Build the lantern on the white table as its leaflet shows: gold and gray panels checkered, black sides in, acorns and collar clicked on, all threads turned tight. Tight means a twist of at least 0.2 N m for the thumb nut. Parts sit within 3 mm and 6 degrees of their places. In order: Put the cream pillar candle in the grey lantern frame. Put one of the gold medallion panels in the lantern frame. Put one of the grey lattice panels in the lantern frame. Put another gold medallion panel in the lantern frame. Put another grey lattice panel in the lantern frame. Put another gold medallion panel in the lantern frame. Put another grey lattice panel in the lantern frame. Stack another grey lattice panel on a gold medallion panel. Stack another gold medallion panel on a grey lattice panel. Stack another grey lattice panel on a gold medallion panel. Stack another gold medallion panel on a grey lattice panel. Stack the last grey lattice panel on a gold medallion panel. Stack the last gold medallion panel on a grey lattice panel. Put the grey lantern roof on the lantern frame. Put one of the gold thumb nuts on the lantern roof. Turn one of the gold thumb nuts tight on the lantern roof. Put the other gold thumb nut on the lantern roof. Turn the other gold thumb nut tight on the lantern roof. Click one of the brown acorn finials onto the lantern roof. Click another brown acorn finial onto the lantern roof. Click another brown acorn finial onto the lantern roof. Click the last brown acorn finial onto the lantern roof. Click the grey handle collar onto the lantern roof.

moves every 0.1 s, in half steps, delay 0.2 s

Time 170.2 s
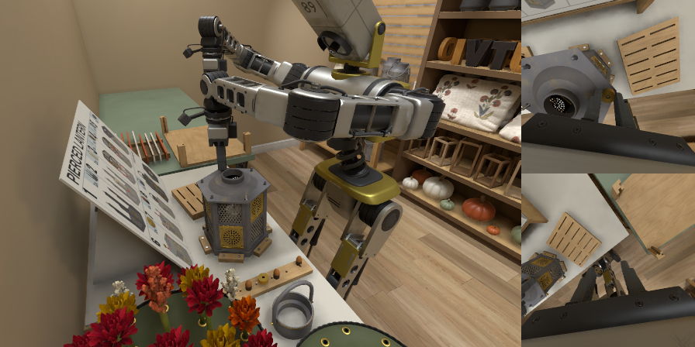C529 R460562499500600500499500600045e484538559 L473591425501600500499500600023e521538372

L500500500500566500500
L500500500500480500500
hold
hold
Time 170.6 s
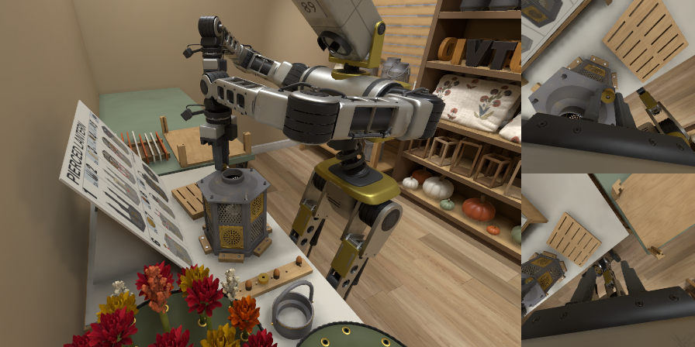C529 R460562499500600500499500600045e484538559 L473591426500600500544500590024e521539372

hold
hold
L500500500500516500500
L500500500500532500500
L500500500500540500500
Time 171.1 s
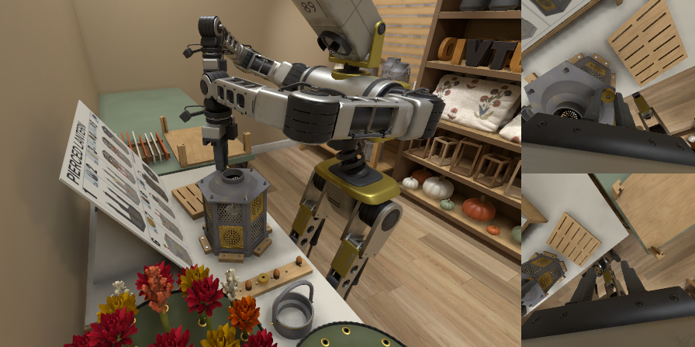C529 R460562499500600500499500600045e484538559 L473591426500600500527500596023e521538372

L500500500500540500500
L500500500500526500500
hold
hold
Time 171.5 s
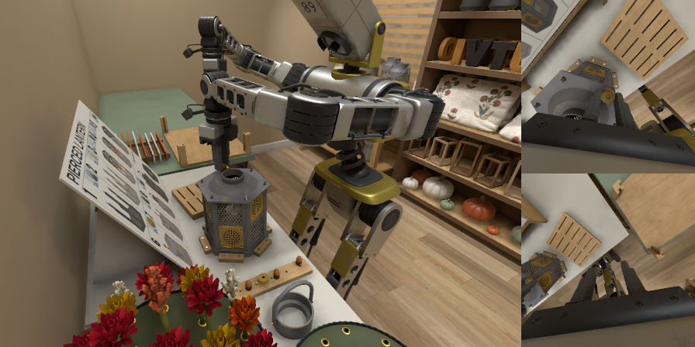C529 R460562499500600500499500600045e484538559 L473591426500600500548500588024e521539372

L500498500500502500510
L500494500
L501470498500500500500
L504448493500490500500
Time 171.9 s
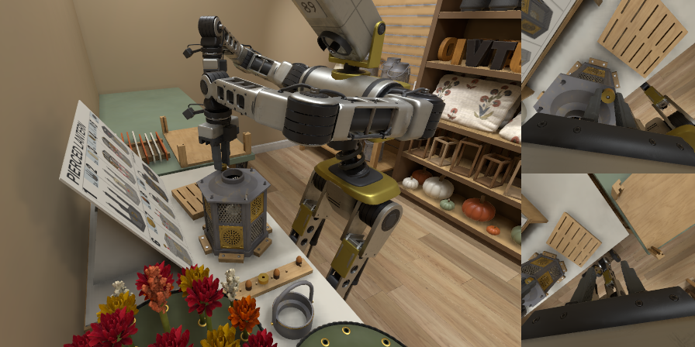C529 R460562499500600500499500600045e484538559 L473591426500600500552500586034e521539372

L512448475500458500500
L521462454500424500500
L526482441500406500500
L527494439500402500500
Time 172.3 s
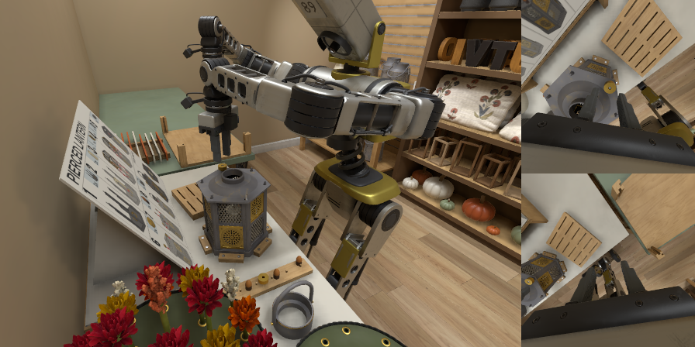C529 R460562499500600499499501600045e484538559 L474582423500600500540500592034e523535370

L527500439500400500500e540486451
L527500439500400500500
L527500439500400500500
L528500438501400498500
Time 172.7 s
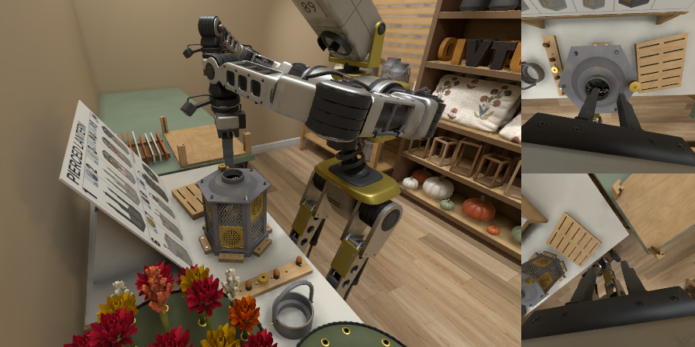C529 R460562499500600499499501600045e484538559 L480580411500600500470500595034e531532360

L527500439500400500500
L528500440498400499500
L528500440498400499500e548488467
L527500439500400500500e551486469
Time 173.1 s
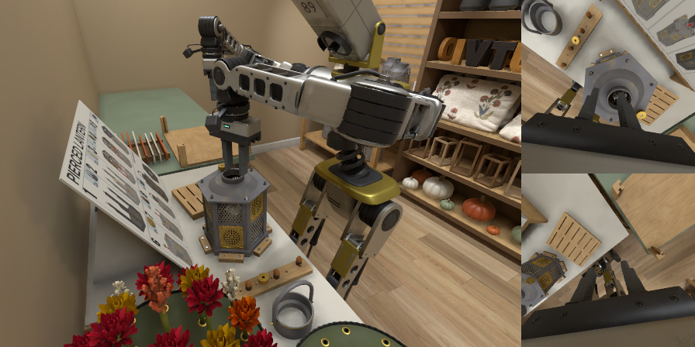C529 R460562499500600499499501600045e484538559 L487580396499600500409499541034e543530348

L527500439500400500500
L528502440500400500500
L527508439500400500500
L527518439500400500500
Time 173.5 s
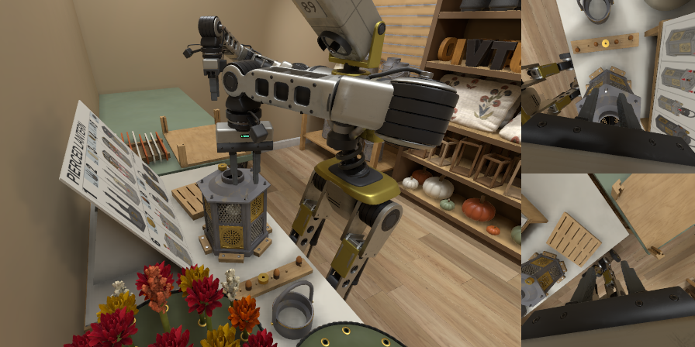C529 R460562499500600499499501600045e484538559 L492580385500600500403500478034e552528343

L527538439500400500500
L526564444500406500500e544520478
L520594456498430499500e528532483
L512616475498456499500e509544489
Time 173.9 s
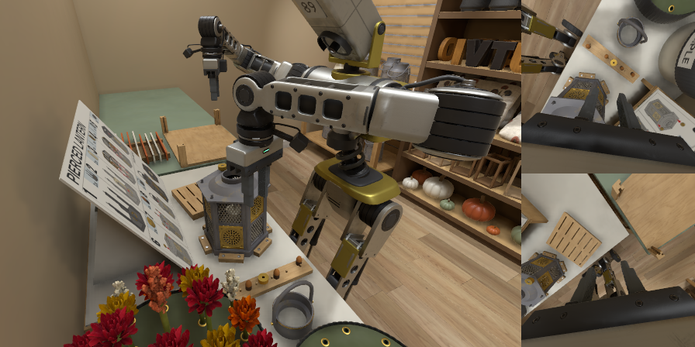C529 R460562499500600499499501600045e484538559 L499586370499600500451500413034e565532337

L506624489500480500500e497548494
L502618496e490546497
L500596500e486536501
L499570502e487530502
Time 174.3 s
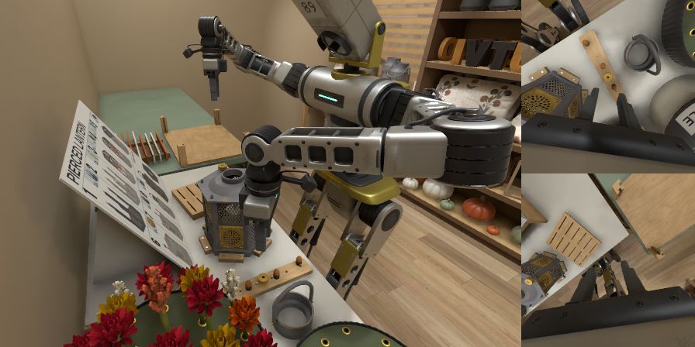C529 R460562499500600500499500600045e484538559 L501607365500600500478500403034e566539335

L500540500
L500518500
L500506500
hold
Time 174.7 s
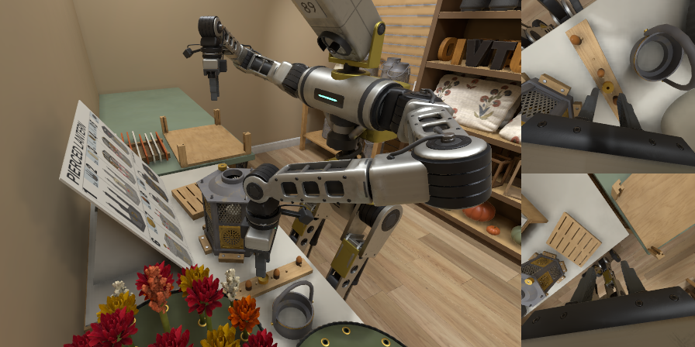C529 R460562499500600500499500600045e484538559 L501623365500600500478500403034e563546336

hold
hold
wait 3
L502518501
L502534501
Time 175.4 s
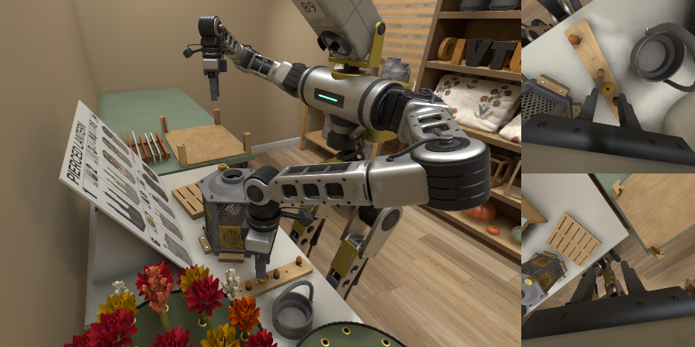C529 R460562499500600500499500600045e484538559 L501624365500600500478500403034e563546336

L502538501
L500530500
L500516500
L500506500500500500480
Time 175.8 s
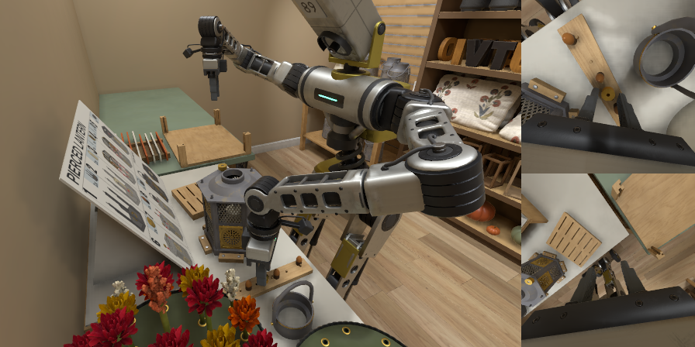C529 R460562499500600500499500600045e484538559 L502630365500600500477500403034e562549336

hold
hold
L500502500
hold
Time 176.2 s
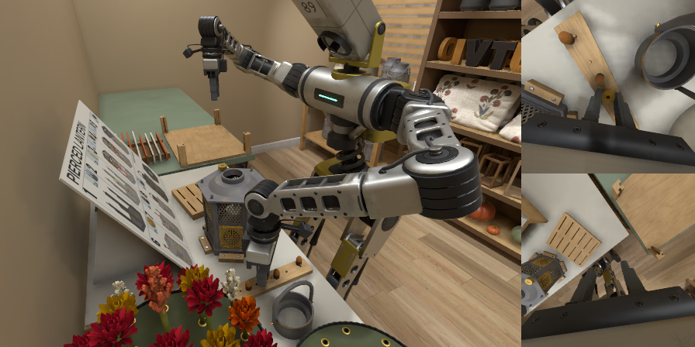C529 R460562499500600500499500600045e484538559 L502632365500600500477500403023e562550336

hold
L500476500
L500448500
L498414499
L500392500e518450496
L499380502501496498500e513444501
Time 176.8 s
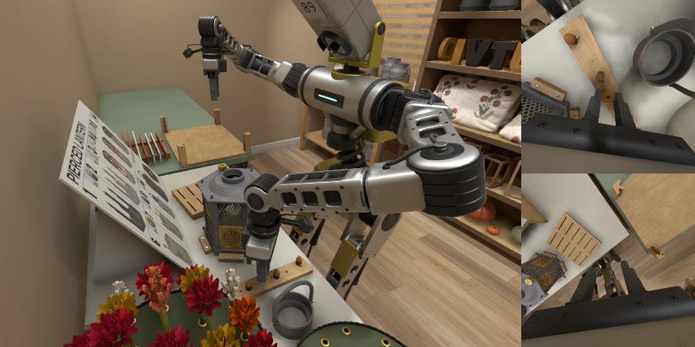C529 R460562499500600500499500600045e484538559 L502627365500600500478500403023e563548336

L499378506501490498500e509446505
L495384513500466500500
L489394524500440500500
L487420532501422498500
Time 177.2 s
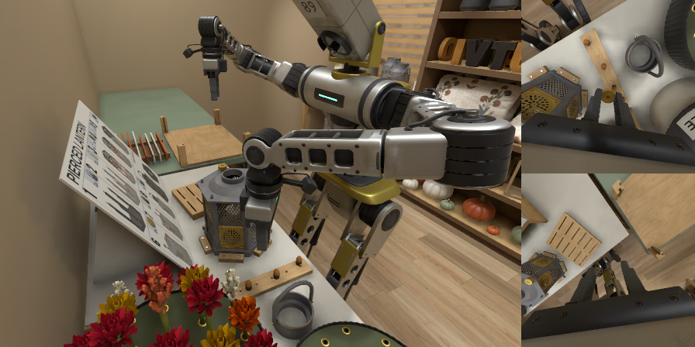C529 R460562499500600500499500600045e484538559 L502602366500600500481500402023e566537336

L485448535498412499500
L484470537500408500500e473468520
L484482537500406500500e473470520
L486490538500406500500e473476520
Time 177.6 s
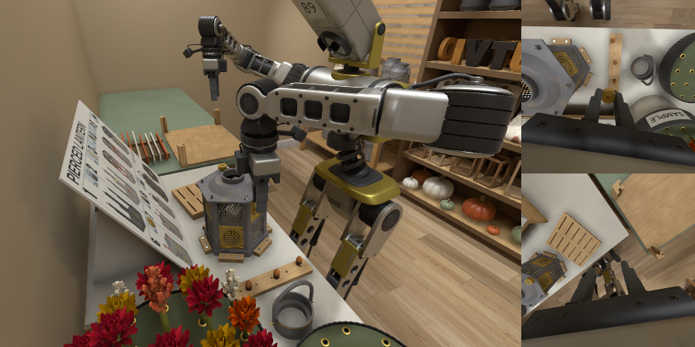C529 R460562499500600500499500600045e484538559 L499583373500600500542500409023e562526340

L486494538500406500500e475478520
L484494537500406500500
L484492537500408500500
L485494535499412502500
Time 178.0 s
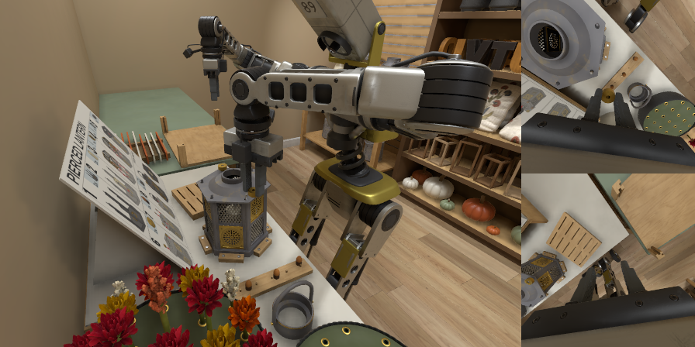C529 R460562499500600500499500600045e484538559 L496581380500600500586500449022e557522343

L487498532499418502500
L492514523502440501500
L495530513502462501500
L499528506500482500500
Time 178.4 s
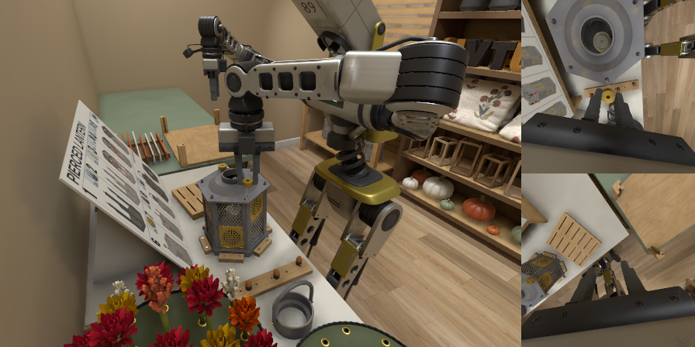C529 R460562499500600500499500600045e484538559 L493580388500600500599500512023e552518348

L499514502
L499506502
hold
hold
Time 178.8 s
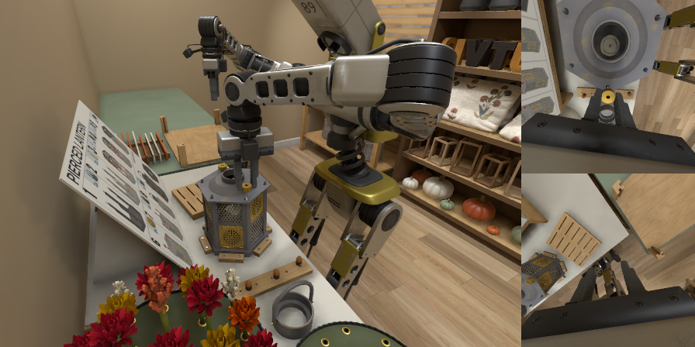C529 R460562499500600500499500600045e484538559 L492585389500600500596500529023e550519348

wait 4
L500502500
L500506500
L501510498
L501512498
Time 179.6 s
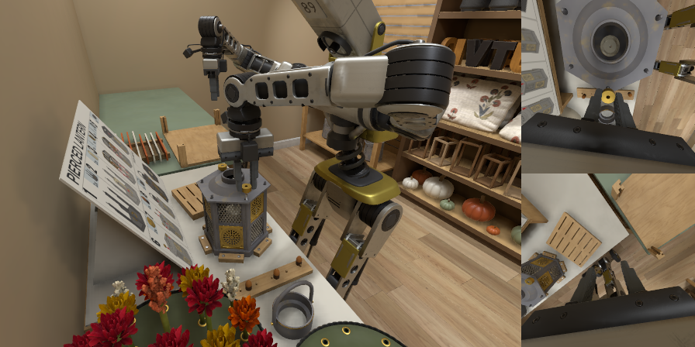C529 R460562499500600500499500600045e484538559 L492586390500600500596500529023e550520348

L498510499
L500510500
L500510500
L500510500
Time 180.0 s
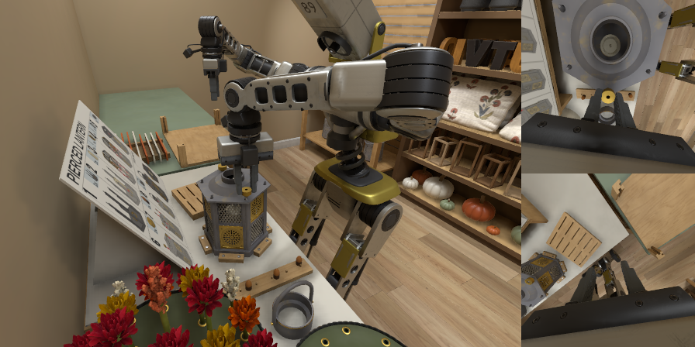C529 R460562499500600500499500600045e484538559 L492588389500600500596500529023e550520348

L500508500
hold
hold
L500500500500546500500e498502499
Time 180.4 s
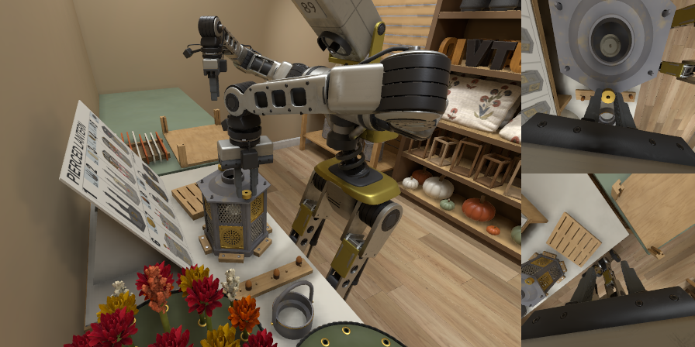C529 R460562499500600500499500600045e484538559 L492590389500600500596500529023e549521348

L500500500500592500500
L500500500500610500500
L501500498500612500500
L501500498500612500500
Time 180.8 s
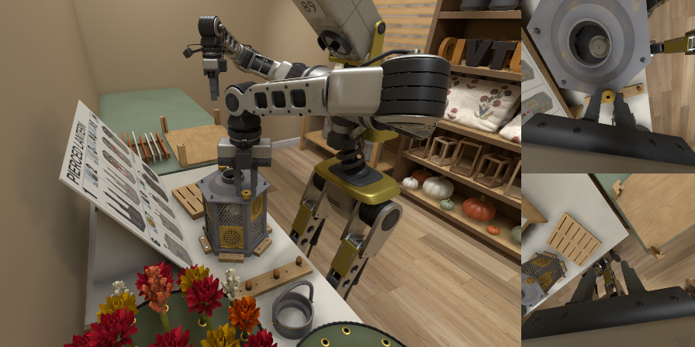C529 R460562499500600500499500600045e484538559 L492590389500600500597500476022e549523347

L501500498500612500500
L501500498498612499500e499510497
L501500498498612499500
L501500498498612499500
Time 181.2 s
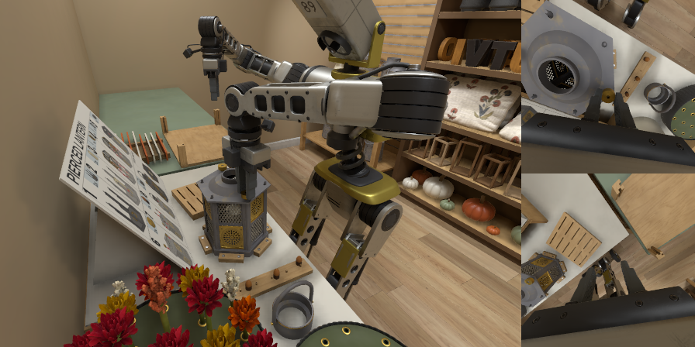C529 R460562499500600500499500600045e484538560 L492590389500600500557500418022e549526346

L501500498501614498500
L501500498501614498500
L501500498500612500500e498508499
L501500498500612500500
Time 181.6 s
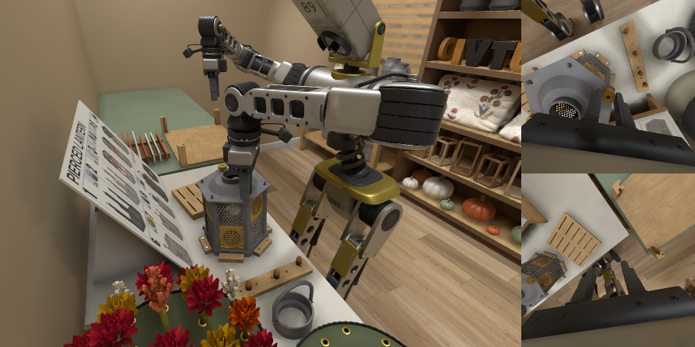C529 R460562499500600499499501600045e484538559 L492590389500600500476500403022e549530345

L501500498500612500500
L499500497500612500500
L499500497500612500500
L498500499500612500500e498508499
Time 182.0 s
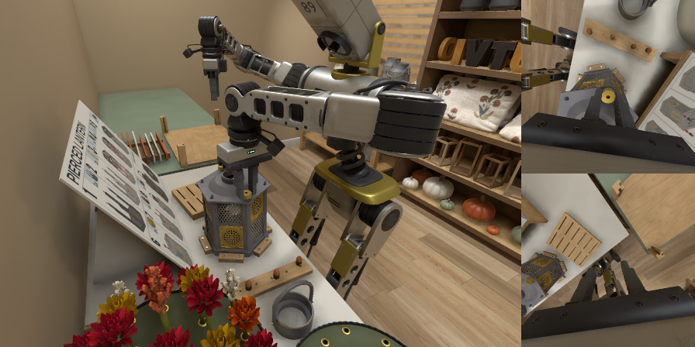C529 R460562499500600499499501600045e484538559 L492590389500600500412500452022e548532344

L498500499500614500500
L498500499500614500500
L500500500500612500500
L500500500500612500500e497506501
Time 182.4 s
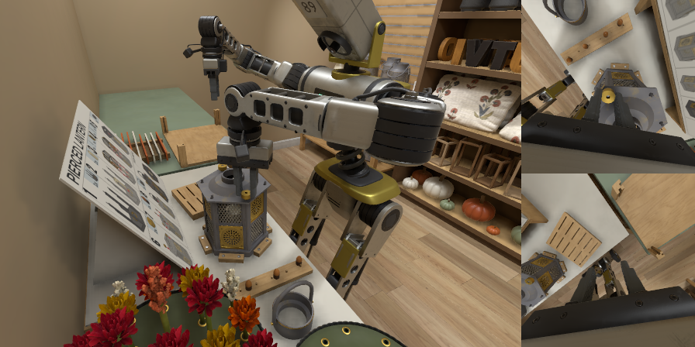C529 R460562499500600500499500600045e484538559 L492590389500600500406500533022e548534344

L500500500500612500500
L500500500500612500500
L500500500500614500500
L500500500500614500500e496502503
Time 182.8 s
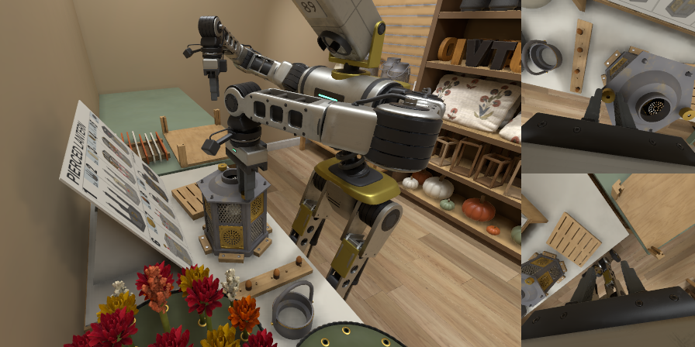C529 R460562499500600500499500600045e484538559 L492590389500600500461500592022e548537344

L500500500500604500500
L500500500500566500500
hold
L500500500498504499500
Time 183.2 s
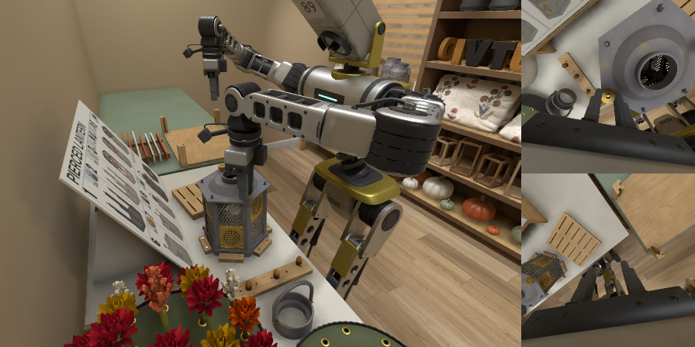C529 R460562499500600500499500600045e484538559 L492590389500600500536500593022e548538344

hold
L500500500500500500500
L500500500500492500511
L500500500500452500500
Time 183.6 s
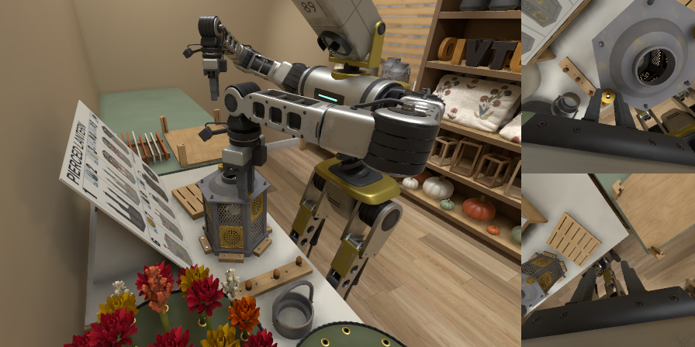C529 R460562499500600500499500600045e484538559 L492590389500600500540500591022e547538344

L500500500500408500500
L500500500499386502500
L500500500499382502500e501484503
L500500500500382500500
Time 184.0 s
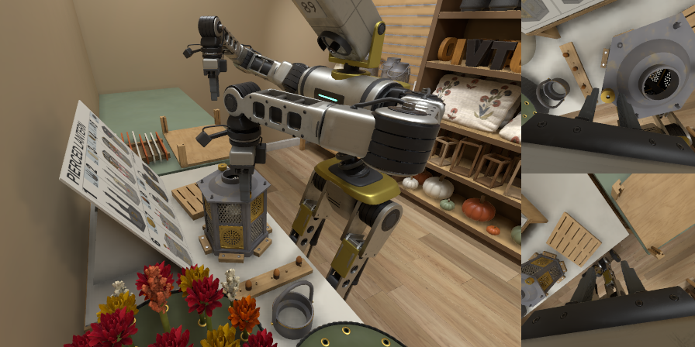C529 R460562499500600500499500600045e484538559 L492590389500600500485500599033e547538344

L500498500502384501500
L500500500500384500500
L500500500500382500500
L500500500500382500500e501486503
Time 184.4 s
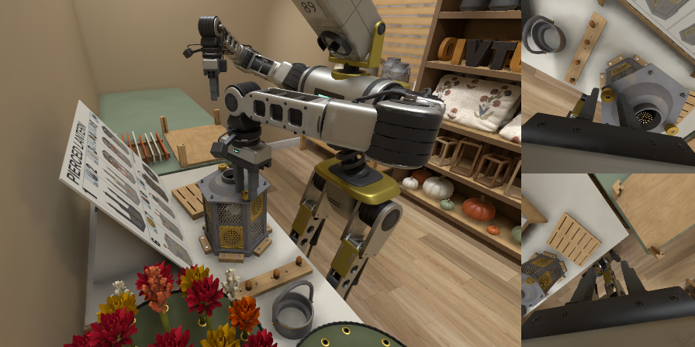C529 R460562499500600500499500600045e484538559 L492590389500600500421500562033e548535344

L500500500500382500500
L500500500500382500500
L500500500499382502500
L500500500499382502500
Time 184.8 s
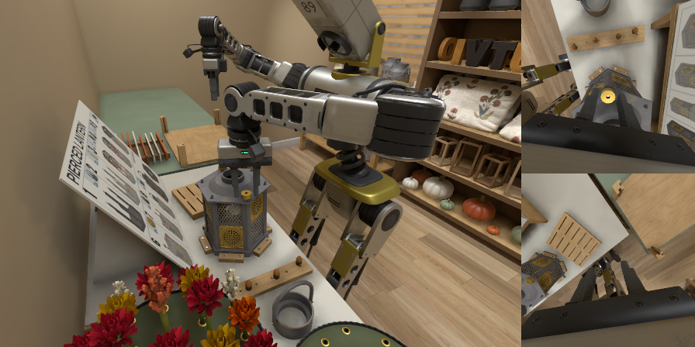C529 R460562499500600500499500600045e484538559 L492590389500600500402500479033e548533344

L500500500500382500500e503482504
L500500500500382500500
L500498500500384500500
L500500500500384500500
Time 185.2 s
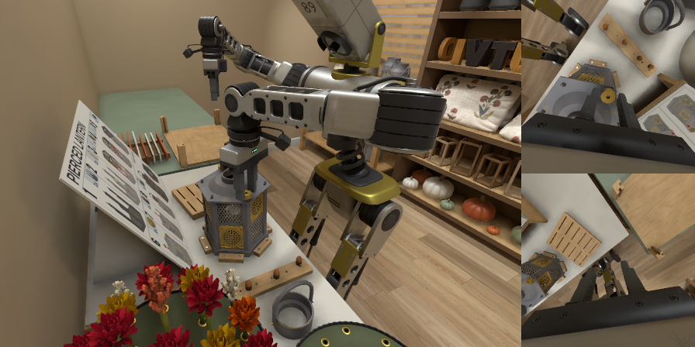C529 R460562499500600500499500600045e484538559 L492590389500600500454500411033e548531345

L500500500499382502500
L500500500499382502500e502480505
L500500500500382500500
L500500500500382500500
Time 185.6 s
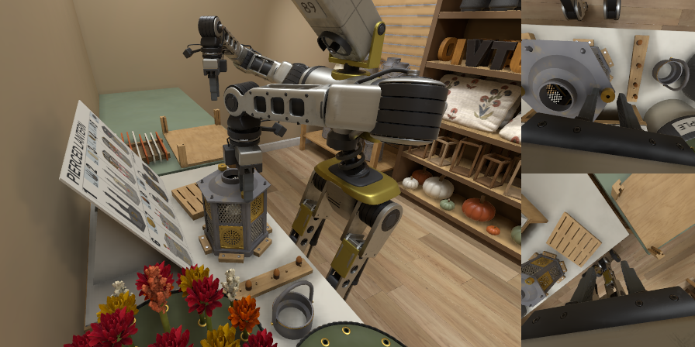C529 R460562499500600500499500600045e484538559 L492590389500600500538500407033e549528346

L500500500500382500500
L500498500500384500500
L500500500500382500500e502478508
L500500500500382500500
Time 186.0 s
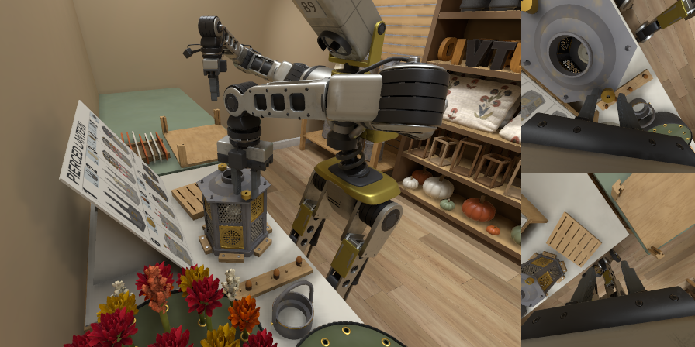C529 R460562499500600500499500600045e484538559 L492590389500600500595500469033e549524347

L500500500500390500500
L500500500500432500500
L500500500500482500481
L500500500500544500500
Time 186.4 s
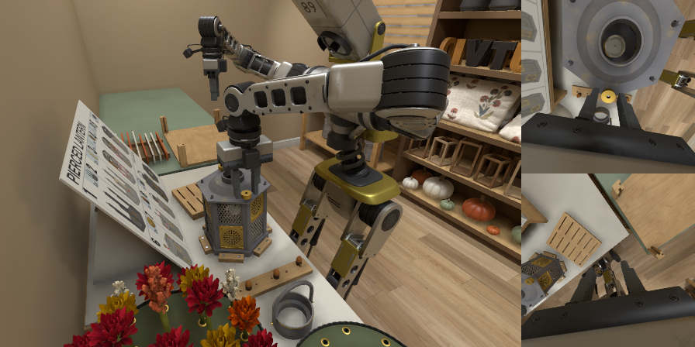C529 R460562499500600500499500600045e484538559 L492590389500600500588500548033e549520348

L500500500500594500500
L500500500500616500500
L500500500500620500500e498514495
L500500500500620500500
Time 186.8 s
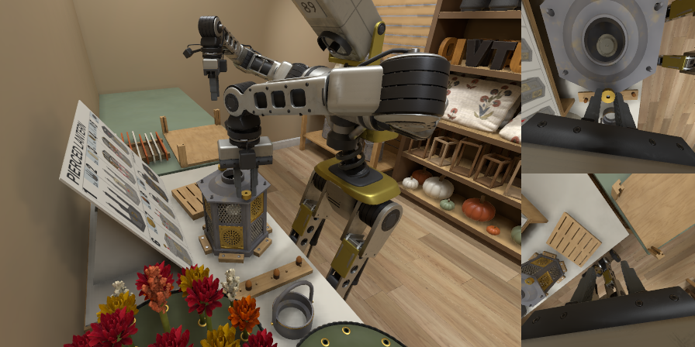C529 R460562499500600500499500600045e484538559 L492590389500600500600500508023e549522348

L500500500500618500500
L500500500500618500500
L500500500500614500500
L500500500500588500500
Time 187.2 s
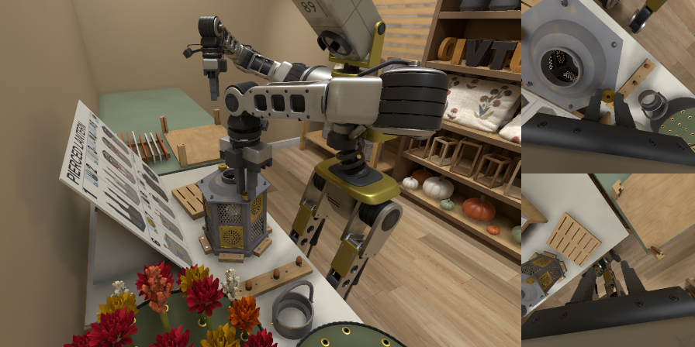C529 R460562499500600500499500600045e484538559 L492590389500600500570500429022e549525346

L500500500500558500500
L500500500498542499500
L500500500498538499500e499498502
L500500500500538500500
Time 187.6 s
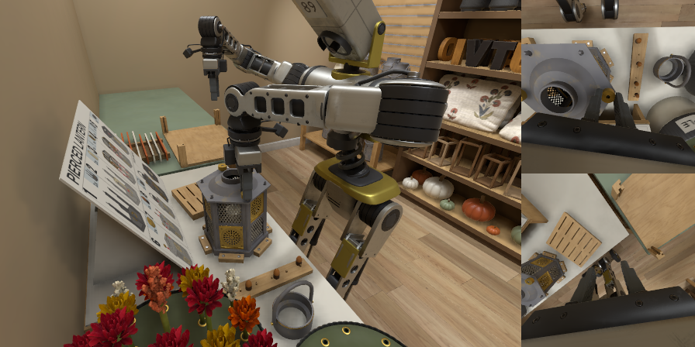C529 R460562499500600500499500600045e484538559 L492590389500600500519500402022e549529345

L500500500500544500500
L500500500500572500500
L500500500500602500500
L500500500500616500500e499510497
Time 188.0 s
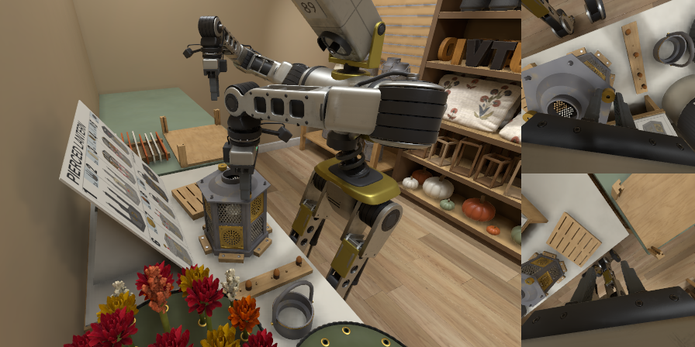C529 R460562499500600500499500600045e484538559 L492590389500600500486500401022e548529345

L500500500500618500500
L500500500500620500500
L500500500500620500500
L500500500498620499500
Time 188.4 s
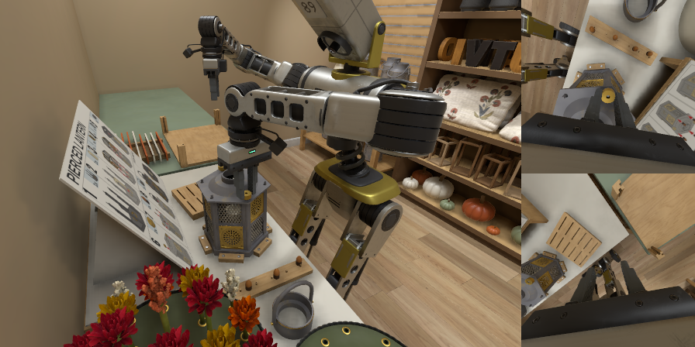C529 R460562499500600500499500600045e484538559 L492590389499600500416500445022e548532345

L500500500498618499500e497506501
L500500500501618498500
L500500500501620498500
L500500500500620500500
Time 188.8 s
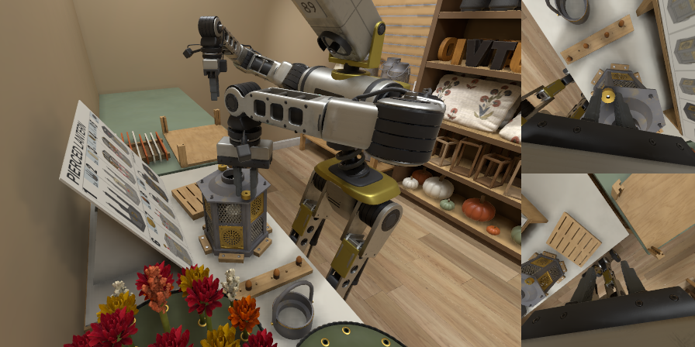C529 R460562499500600500499500600045e484538559 L492590389499600500405500530022e548534344

L500500500500618500500e497504501
L500500500500618500500
L500500500500620500500
L500500500500620500500
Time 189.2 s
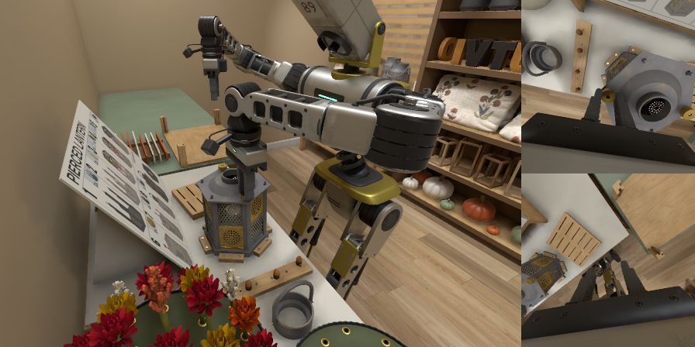C529 R460562499500600500499501600045e484538559 L492590389500600500462500593022e548537344

L500500500500612500500
L500500500500570500500
L500500500498526499500
hold
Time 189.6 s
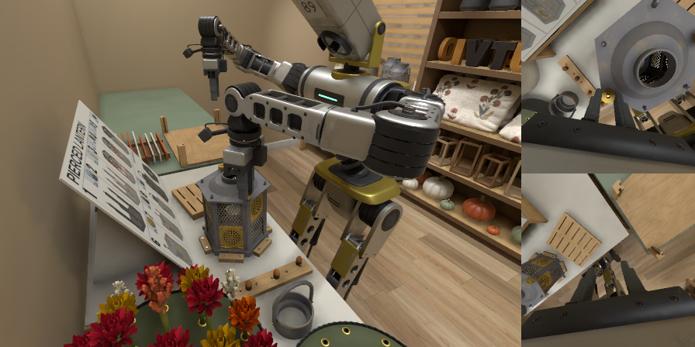C529 R460562499500600500499500600045e484538559 L492590389500600500543500590022e548539343

L500500500500500500500
L500500500500492500511
L500500500500450500500e502488501
L500500500500406500500
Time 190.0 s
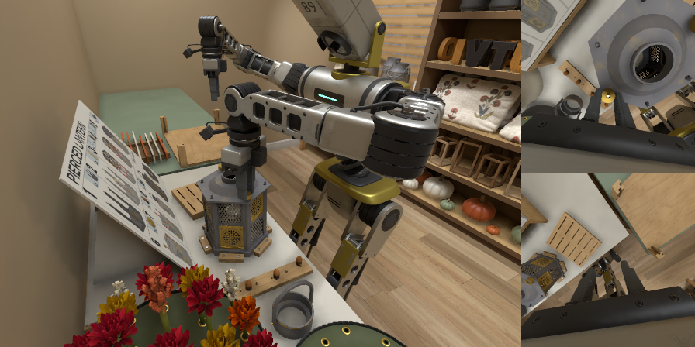C529 R460562499500600500499500600045e484538559 L492590389500600500546500589022e547539344

L500500500500386500500
L500500500500382500500
L500500500500380500500
L500500500499380502500e501484503
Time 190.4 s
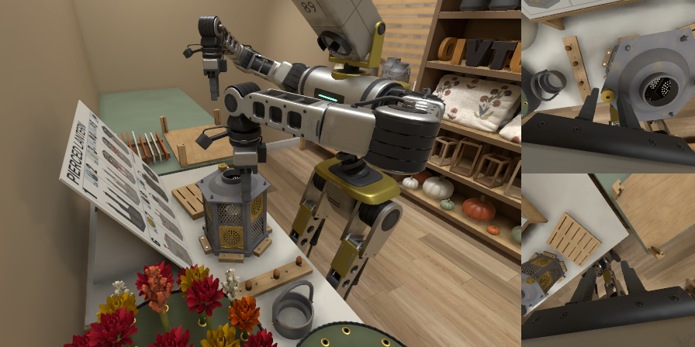C529 R460562499500600500499500600045e484538559 L492590389500600500470500595033e547537344

L500500500499380502500
L500500500500382500500
L500500500500382500500
L500500500500380500500
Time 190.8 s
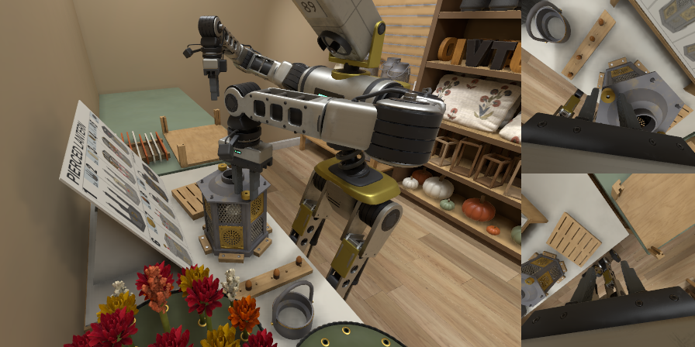C529 R460562499500600500499500600045e484538559 L492590389500600500412500547033e548535344

L500500500500380500500e504486500
L500500500499382502500
L500498500499382502500
L500500500500380500500
